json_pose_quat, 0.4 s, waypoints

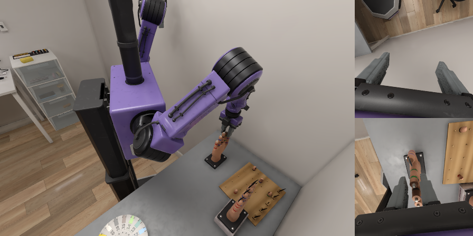R 455 -81 207, 0 0 -100, 42 -91 0, 27. L 250 500 598, 0 0 -100, 0 100 0, 94. Base. Camera 45 -566 816, 22 72 -66, 96 -28 1
{"right": {"position": [0.455, -0.081, 0.207], "rotation": [0.000, -0.977, -0.214, 0.000], "gripper": 0.027}, "left": {"position": [0.250, 0.500, 0.598], "rotation": [0.000, 0.000, 1.000, 0.000], "gripper": 0.094}, "base": [0.000, 0.000, 0.000]}

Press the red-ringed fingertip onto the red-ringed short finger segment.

{"right": {"position": [0.453, -0.091, 0.258], "rotation": [0.000, -0.984, -0.180, -0.001]}}
